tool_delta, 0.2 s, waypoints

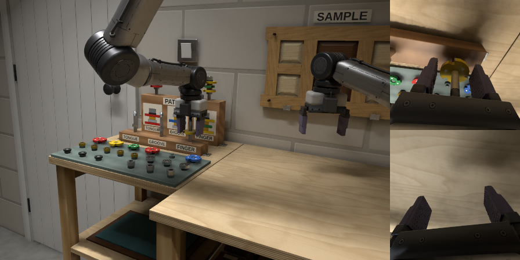R 358 196 856, 0 100 0, 100 0 -8, 94. L -8 249 1023, 0 100 0, 88 0 -47, 58. Base. Camera 325, 1 24 97, 100 -3 0

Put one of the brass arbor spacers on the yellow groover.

L496500496501500500500 B500500499
